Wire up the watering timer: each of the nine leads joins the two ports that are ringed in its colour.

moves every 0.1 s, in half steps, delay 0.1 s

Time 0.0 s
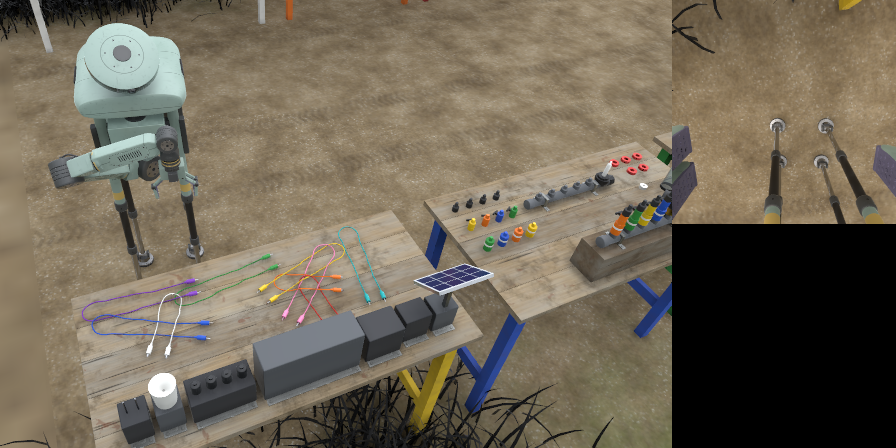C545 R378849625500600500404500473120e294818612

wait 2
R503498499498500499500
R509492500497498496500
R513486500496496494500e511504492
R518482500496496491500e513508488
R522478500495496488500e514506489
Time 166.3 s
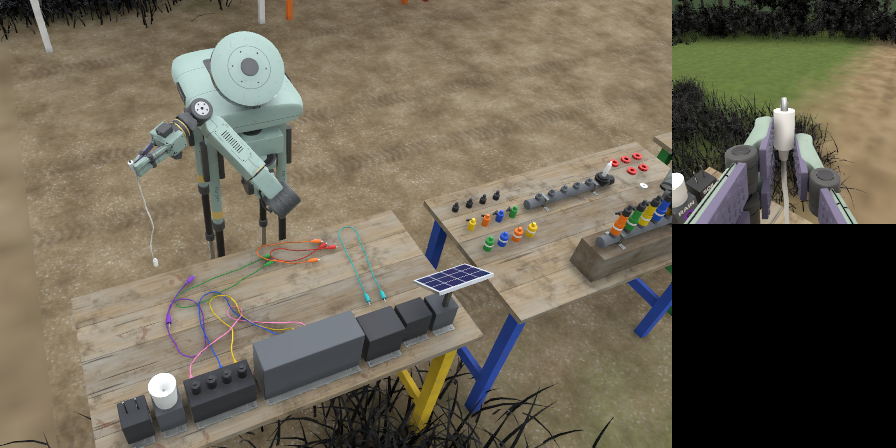C545 R378754551444520420418500557013e475803576

hold
hold
hold
hold
hold
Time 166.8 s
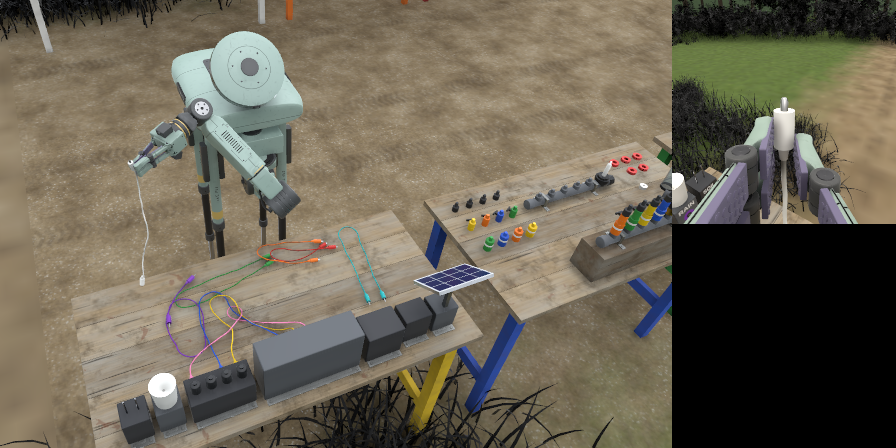C545 R378754551444520420418500557013e475803576

hold
hold
hold
hold
hold
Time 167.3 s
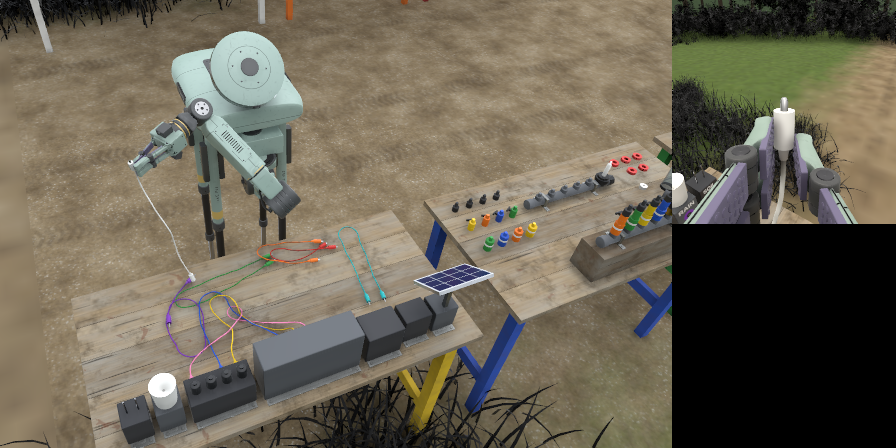C545 R378754551444520420418500557013e475803576

hold
hold
hold
hold
hold
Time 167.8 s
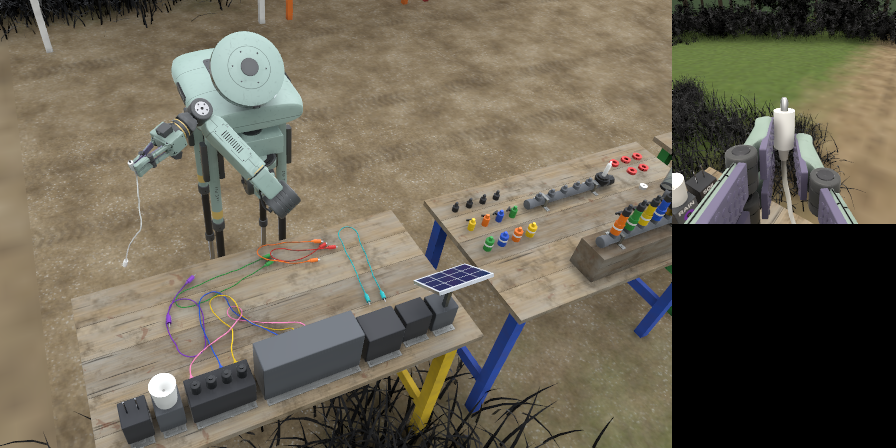C545 R378754551444520420418500557013e475803576

hold
hold
hold
hold
hold
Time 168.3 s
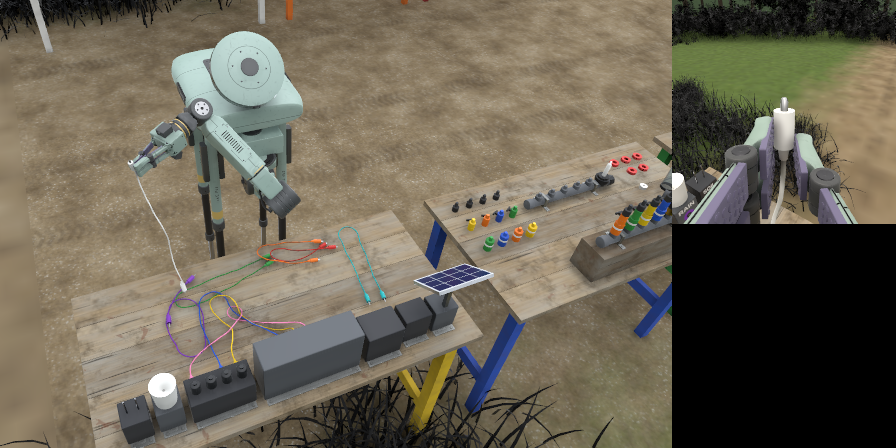C545 R378754551444520420418500557013e475803576

hold
hold
hold
hold
hold
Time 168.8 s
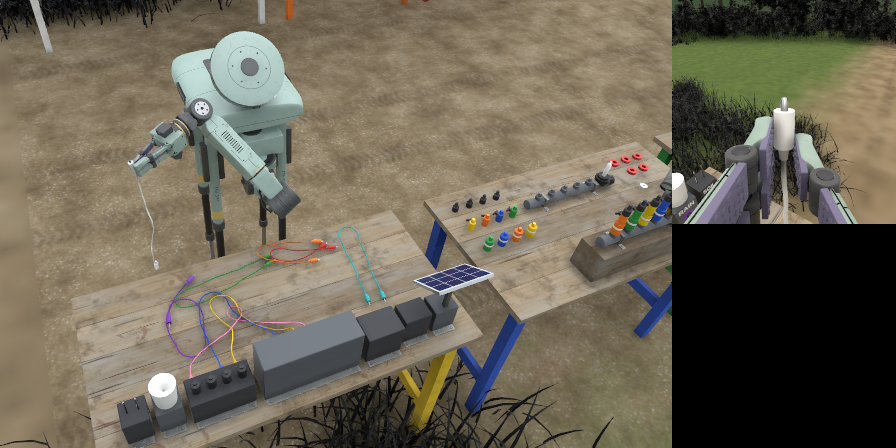C545 R378754551444520420418500557013e475803576

hold
hold
hold
hold
hold
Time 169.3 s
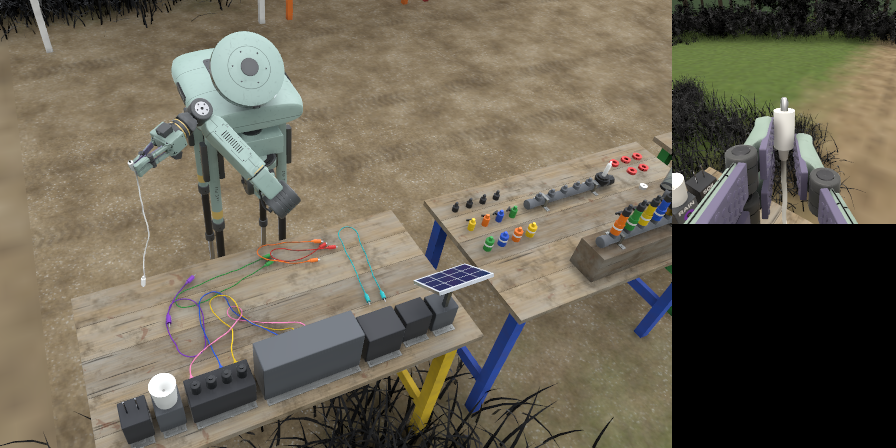C545 R378754551444520420418500557013e475803576

hold
hold
hold
hold
hold
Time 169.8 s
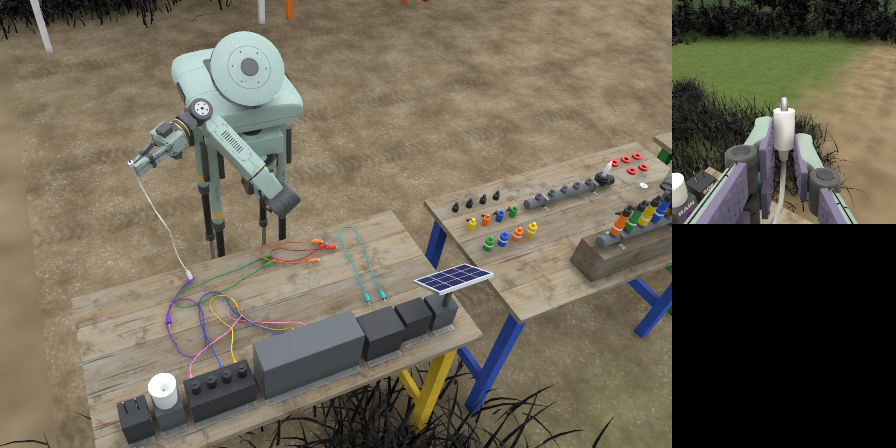C545 R378754551444520420418500557013e475803576

hold
hold
hold
hold
hold
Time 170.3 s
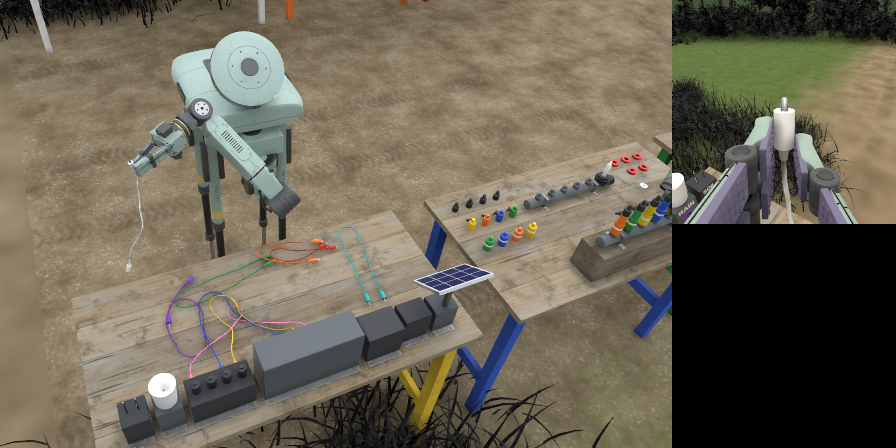C545 R378754551444520420418500557013e475803576

hold
hold
hold
hold
hold
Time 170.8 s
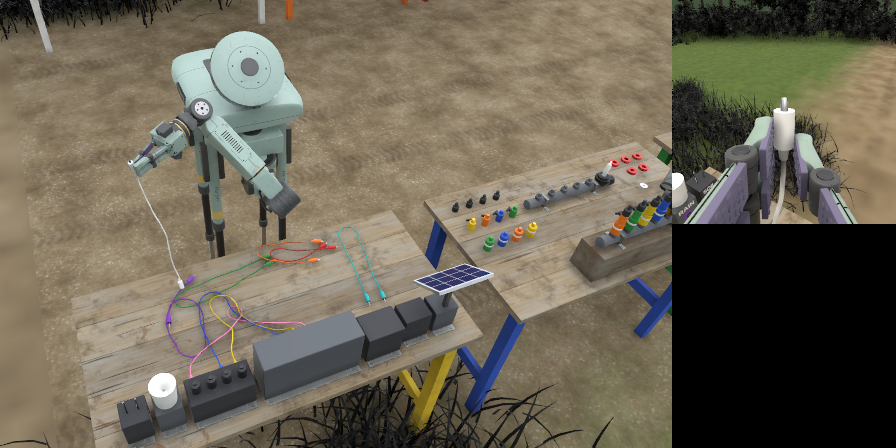C545 R378754551444520420418500557013e475803576

hold
hold
hold
hold
hold
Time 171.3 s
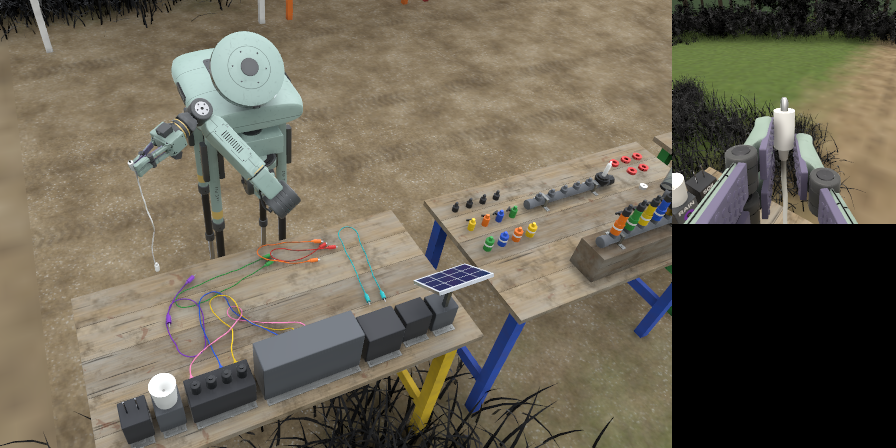C545 R378754551444520420418500557013e475803576

hold
hold
hold
hold
hold
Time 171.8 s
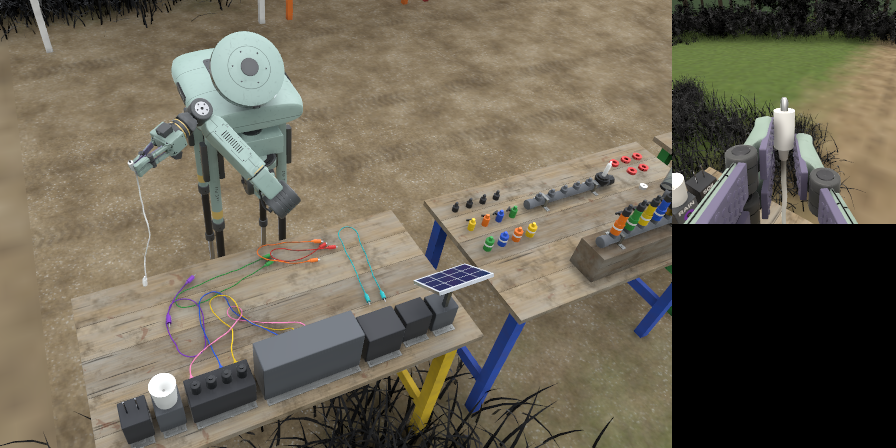C545 R378754551444520420418500557013e475803576

hold
hold
hold
hold
hold
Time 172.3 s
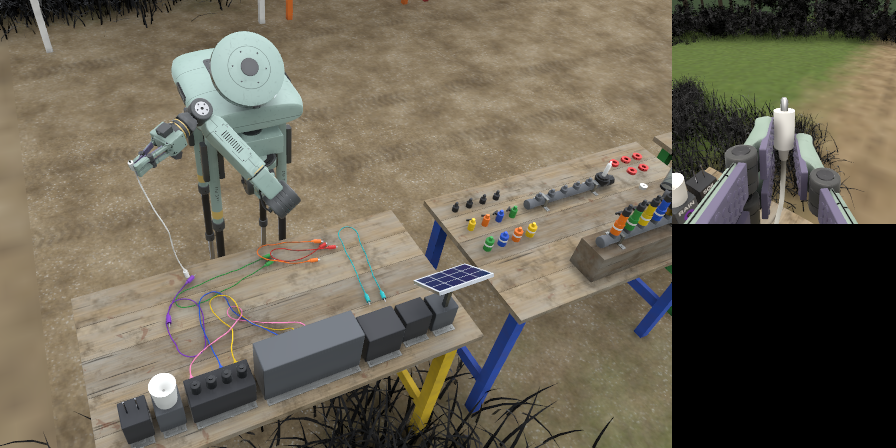C545 R378754551444520420418500557013e475803576

hold
hold
hold
hold
hold
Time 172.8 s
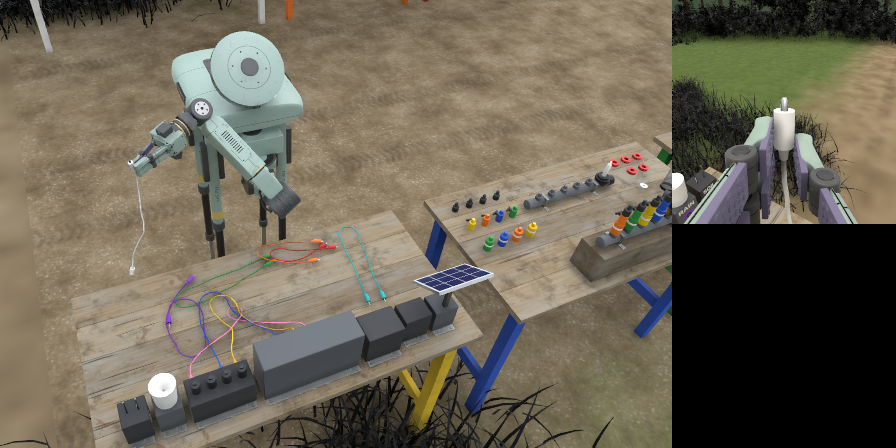C545 R378754551444520420418500557013e475803576

hold
hold
hold
hold
hold
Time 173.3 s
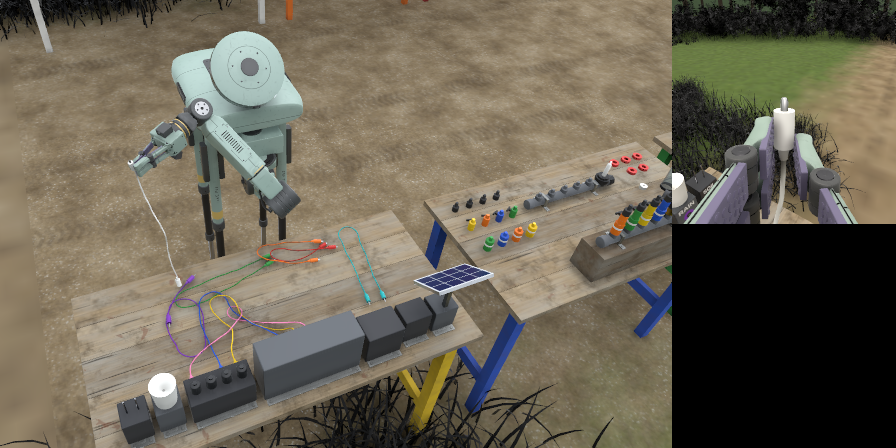C545 R378754551444520420418500557013e475803576

hold
hold
hold
hold
hold
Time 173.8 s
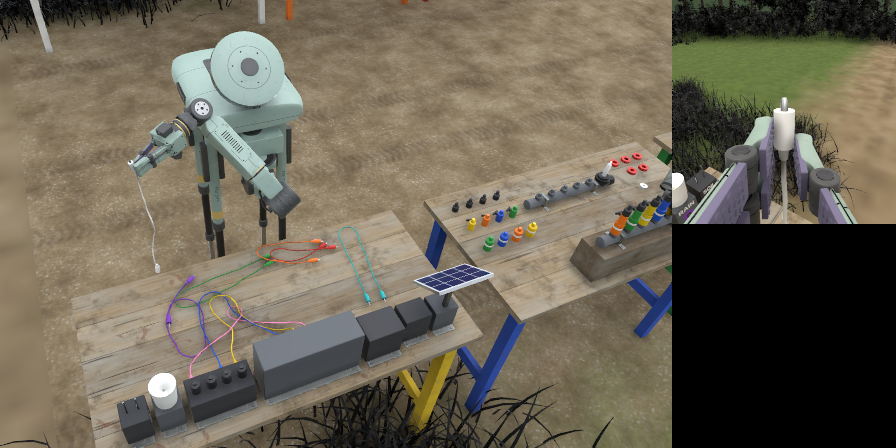C545 R378754551444520420418500557013e475803576

hold
hold
hold
hold
hold
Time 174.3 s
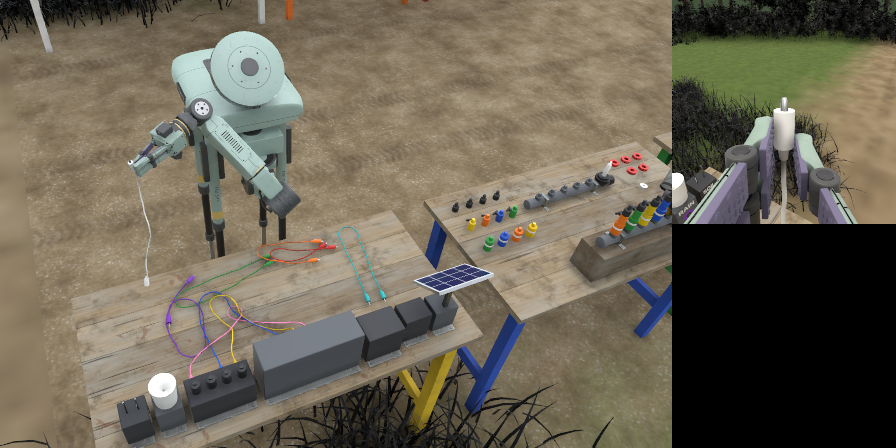C545 R378754551444520420418500557013e475803576

hold
hold
hold
hold
hold
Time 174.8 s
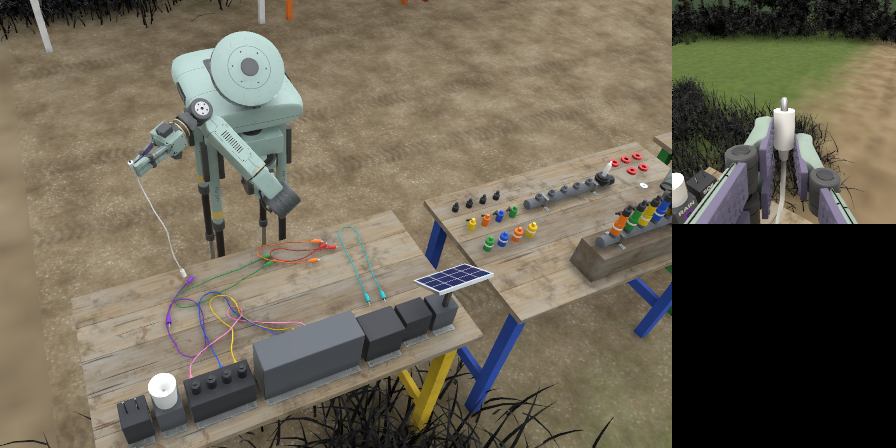C545 R378754551444520420418500557013e475803576

hold
hold
hold
hold
hold
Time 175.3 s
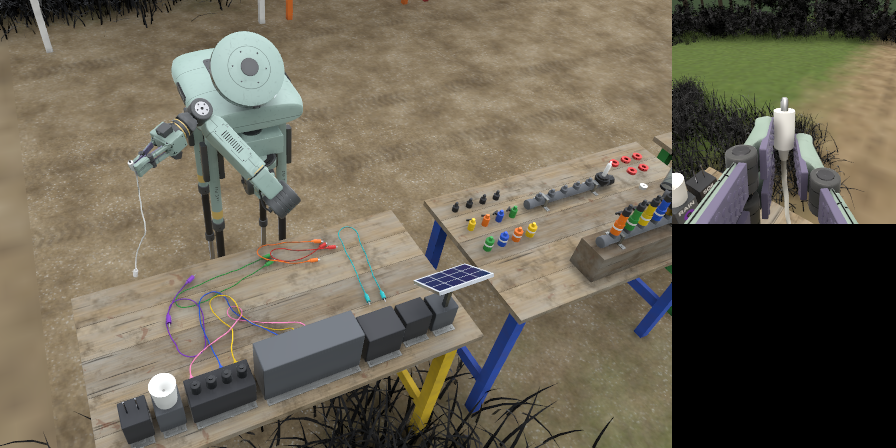C545 R378754551444520420418500557013e475803576

hold
hold
hold
hold
hold
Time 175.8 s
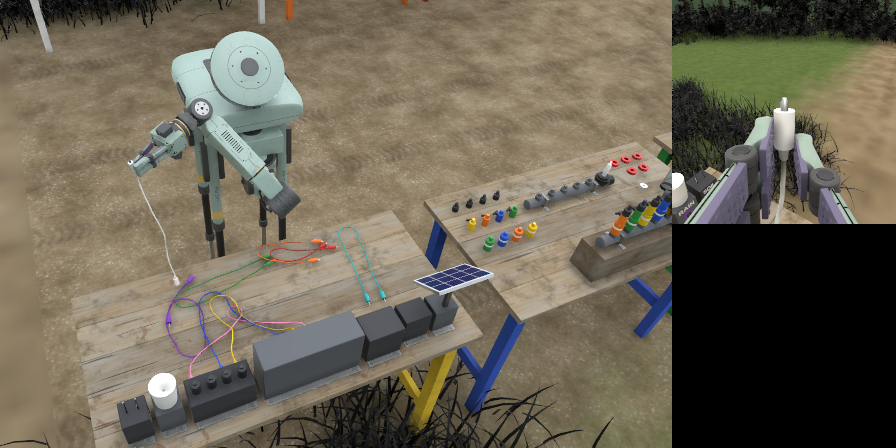C545 R378754551444520420418500557013e475803576

hold
hold
hold
hold
hold
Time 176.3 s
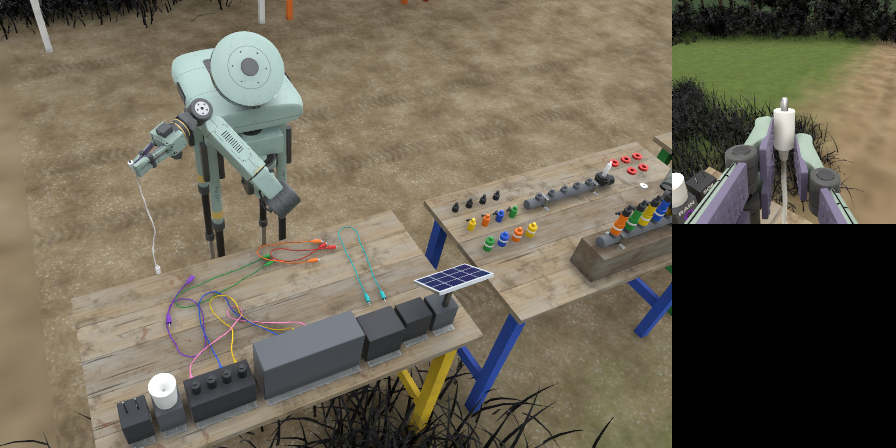C545 R378754551444520420418500557013e475803576

hold
hold
hold
hold
hold
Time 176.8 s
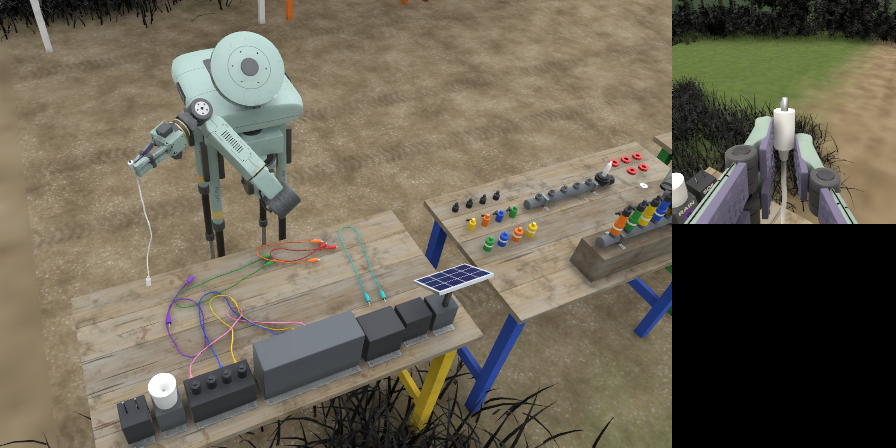C545 R378754551444520420418500557013e475803576

hold
hold
hold
hold
hold
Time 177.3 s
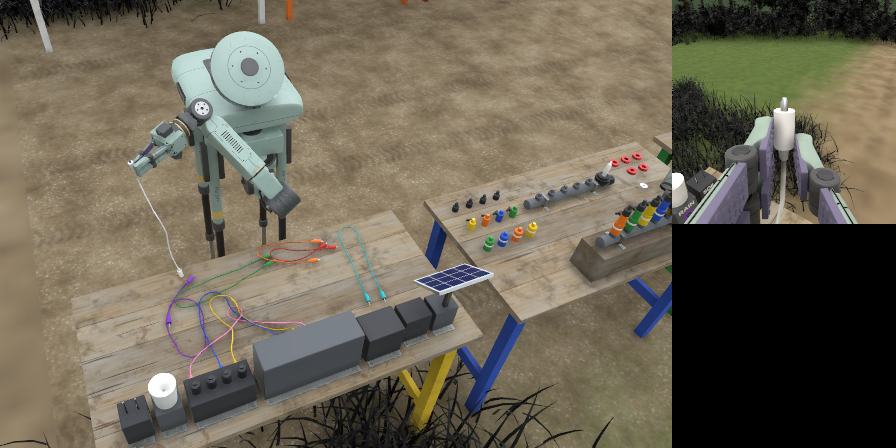C545 R378754551444520420418500557013e475803576

hold
hold
hold
hold
hold
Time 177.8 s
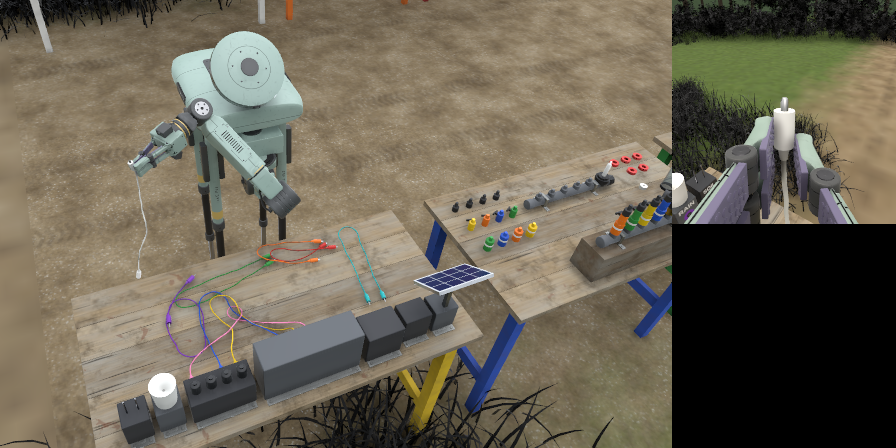C545 R378754551444520420418500557013e475803576

hold
hold
hold
hold
hold
